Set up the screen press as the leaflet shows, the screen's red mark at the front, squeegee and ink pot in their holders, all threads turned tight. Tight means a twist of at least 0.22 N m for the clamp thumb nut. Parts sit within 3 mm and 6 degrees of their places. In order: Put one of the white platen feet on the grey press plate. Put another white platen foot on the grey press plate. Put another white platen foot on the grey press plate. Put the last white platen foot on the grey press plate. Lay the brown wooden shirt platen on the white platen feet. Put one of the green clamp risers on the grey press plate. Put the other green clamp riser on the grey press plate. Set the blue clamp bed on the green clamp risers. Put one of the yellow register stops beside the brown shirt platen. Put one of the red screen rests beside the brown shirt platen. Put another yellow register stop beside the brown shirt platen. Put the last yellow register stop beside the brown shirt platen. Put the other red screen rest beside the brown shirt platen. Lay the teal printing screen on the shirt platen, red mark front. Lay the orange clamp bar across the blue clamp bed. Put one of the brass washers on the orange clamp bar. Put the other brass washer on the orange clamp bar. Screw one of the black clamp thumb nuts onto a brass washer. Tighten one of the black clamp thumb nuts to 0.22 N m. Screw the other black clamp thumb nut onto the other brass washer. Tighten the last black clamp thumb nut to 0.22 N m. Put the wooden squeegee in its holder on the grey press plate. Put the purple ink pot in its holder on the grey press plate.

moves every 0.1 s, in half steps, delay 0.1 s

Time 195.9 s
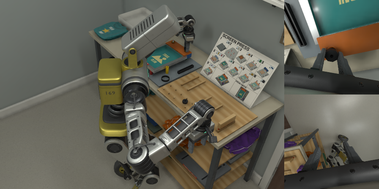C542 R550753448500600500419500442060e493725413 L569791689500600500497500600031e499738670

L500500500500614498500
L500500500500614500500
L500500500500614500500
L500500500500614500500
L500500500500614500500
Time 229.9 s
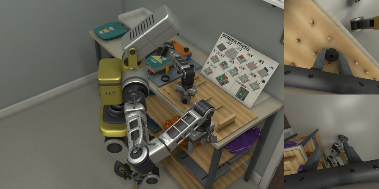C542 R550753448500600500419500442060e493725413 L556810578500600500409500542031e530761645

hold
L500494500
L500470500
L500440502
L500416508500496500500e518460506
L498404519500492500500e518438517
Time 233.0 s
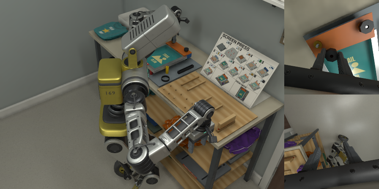C542 R550753448500600500419500442060e493725413 L548784710500600500502500400031e485727673

L500500545500478500500
L501500522502490500500
hold
hold
hold
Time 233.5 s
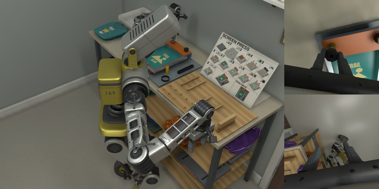C542 R550753448500600500419500442060e493725413 L548784718500600500516500401031e492731672

L502510500
L503520497
L503524497
L502520500
L500518500
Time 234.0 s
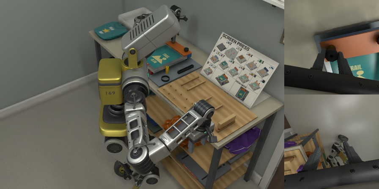C542 R550753448500600500419500442060e493725413 L548788718500600500516500401031e493732672

L500518500
L500512500
hold
hold
L498502498500548500504
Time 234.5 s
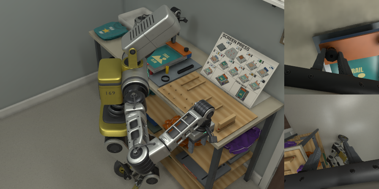C542 R550753448500600500419500442060e493725413 L549791718500600500516500401031e493732672

L498502498500596500500
L498502498500616500500
L498502498500616502500
L498502498500618502500
L498502498500618500500
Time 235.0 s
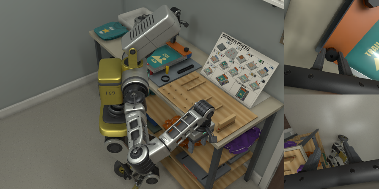C542 R550753448500600500419500442060e493725413 L549791718500600500435500424031e493732672

L498502498500618500500
L498502498500618502500
L498502498500618502500
L498502498500618500500
L498502498500618500500
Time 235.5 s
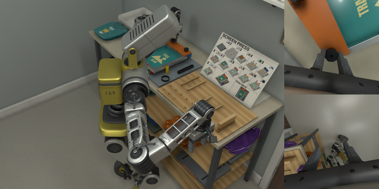C542 R550753448500600500419500442060e493725413 L549791718500600500402500521031e493733672

L498502498500618502500
L498502498500618500500
L498502498500618500500
L498502498500618502500
L498502498500618502500
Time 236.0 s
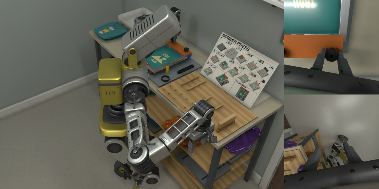C542 R550753448500600500419500442060e493725413 L549791718500600500472500596031e493733672

L498502498500618500500
L498502498500618500500
L498502498500618502500e498494500
L500502498500618502500
L498502498500618500500
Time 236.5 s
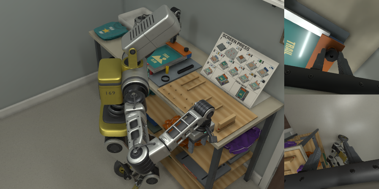C542 R550753448500600500419500442060e493725413 L549791718500600500571500571031e493732672

L498502498500618500500
L498502498500618502500
L498502498500618502500
L498502498500618502500
L498502498500610502500
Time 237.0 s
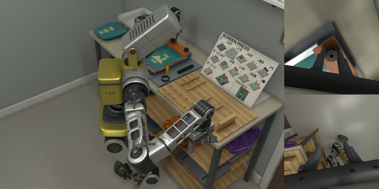C542 R550753448500600500419500442060e493725413 L549791718500600500596500471031e493732672

L498500498500570500500
L498502498500528502510
hold
L500500500500500500500
hold
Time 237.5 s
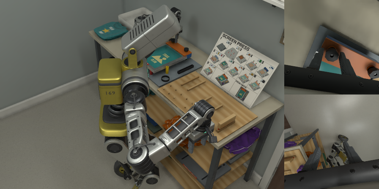C542 R550753448500600500419500442060e493725413 L548792718500600500576500435041e493732672

L500498500500492500500
L500500500500454500500
L500500500500412500500
L500500500500390500500
L500500500500384500500
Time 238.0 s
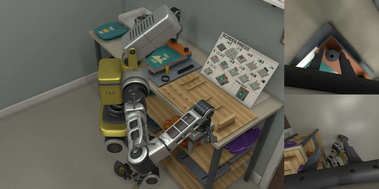C542 R550753448500600500419500442060e493725413 L548791718500600500596500473041e493732672

L500500500500384500500
L500500500500386500500
L500500500500386500500
L500500500500386500500
L500500500500386500500
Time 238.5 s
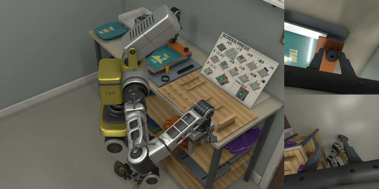C542 R550753448500600500419500442060e493725413 L548791718500600500571500571041e493733672

L500500500500384500500
L500500500500384500500
L500500500502386500500
L500500500502386500500
L500500500500386500500
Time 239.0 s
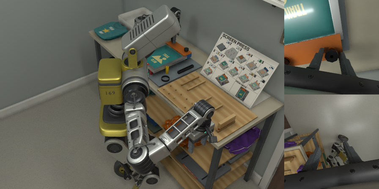C542 R550753448500600500419500442060e493725413 L548791718500600500484500599041e493733672

L500500500500386500500
L502500500500386500500
L500500500500386500500
L500500500500384500500
L500500500500384500500
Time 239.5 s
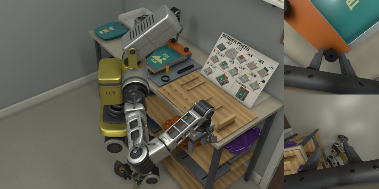C542 R550753448500600500419500442060e493725413 L548791718500600500403500524041e493733672

L500500500500386500500e500494502
L500500500500386500500
L500500500500386500500
L500500500500386500500
L500500500500386500500
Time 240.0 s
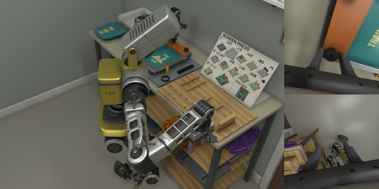C542 R550753448500600500419500442060e493725413 L548791718500600500431500427041e493732672

L500500500500384500500
L500500500500392500500
L500500500500432500500
L500500498500476500485
hold
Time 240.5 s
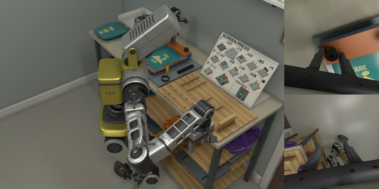C542 R550753448500600500419500442060e493725413 L548791718500600500507500400041e493732672

hold
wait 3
L500500500498546500500
L500500500498594500500
L500500498500614500500
L500500498500614500500
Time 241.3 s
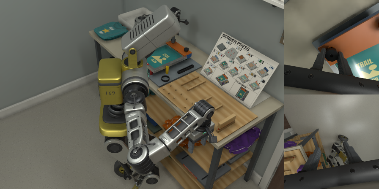C542 R550753448500600500419500442060e493725413 L549791718500600500485500401031e493732672

L500500498500616500500
L500500498500616500500
L500500498500614500500
L500500498500614500500
L500500498500616500500
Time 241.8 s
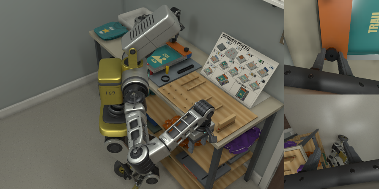C542 R550753448500600500419500442060e493725413 L549791718500600500403500475031e493732672

L500500498500616500500
L498500498500614500500
L498500498500614500500
L498500498500616500500
L498500498500616502500
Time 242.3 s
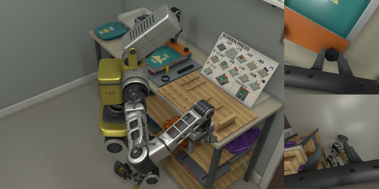C542 R550753448500600500419500442060e493725413 L549791718500600500430500572031e493733672

L498500498500614502500
L498500498500614500500
L498500498500614500500
L496500499500614500500
L498500498500616500500
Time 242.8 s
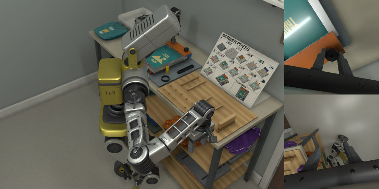C542 R550753448500600500419500442060e493725413 L549791718500600500528500596031e493733672

L498500500500616502500
L498500500500614500500
L498500500500614500500
L498500500500614500500
L498500500500614500500
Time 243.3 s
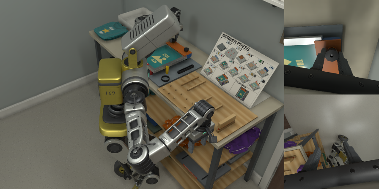C542 R550753448500600500419500442060e493725413 L549792718500600500598500522031e493733672

L498500500500616500500
L498500500500608500500
L498500500500568500500
L500500500500526500510
hold
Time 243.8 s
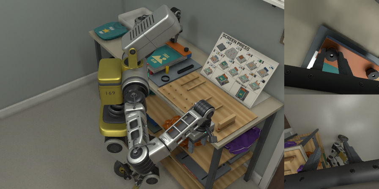C542 R550753448500600500419500442060e493725413 L549792718500600500577500436031e493733672

hold
L500500500
L500500500500492500500
L500500500500452500500e498494500
L500500500500410500500
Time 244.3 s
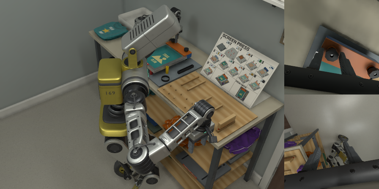C542 R550753448500600500419500442060e493725413 L548792718500600500577500436041e493733672

L500500500500390500500
L500500500500386500500
L500500500500386500500
L500500500500386500500
L500500500500384500500
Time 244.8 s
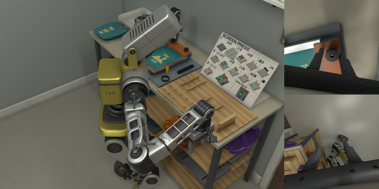C542 R550753448500600500419500442060e493725413 L548792718500600500597500525041e493732672

L500500500500384500500
L500500500500386500500
L500500500500386500500
L500500500500386500500
L500500500500386500500
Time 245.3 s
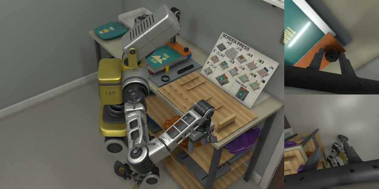C542 R550753448500600500419500442060e493725413 L548792718500600500526500597041e493732672

L500500500500386500500
L500500500500384500500
L500500500500384500500
L500500500500386500500
L502500500500386500500
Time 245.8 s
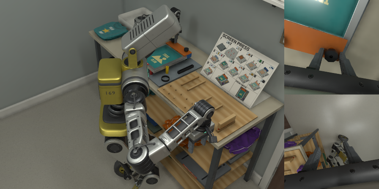C542 R550753448500600500419500442060e493725413 L548792718500600500428500570041e493732672

L502500500500386500500
L500500500500386500500
L500500500500386500500
L500500500498384500500
L500500498498384500500
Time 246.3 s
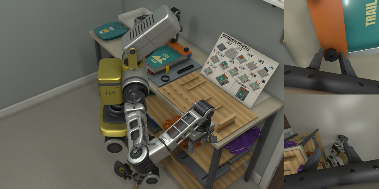C542 R550753448500600500419500442060e493725413 L549792718500600500404500472041e493733672

L500500500500386500500
L500500500500386500500
L500500500500386500500e498496500
L500500500500394500500
L500500500500432500500
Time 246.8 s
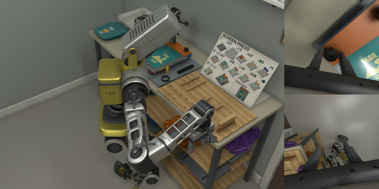C542 R550753448500600500419500442060e493725413 L549792718500600500477500403041e493733672

L500500500500474500485
L500500500
hold
hold
L500500500500500500495
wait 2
L500500498500548500500
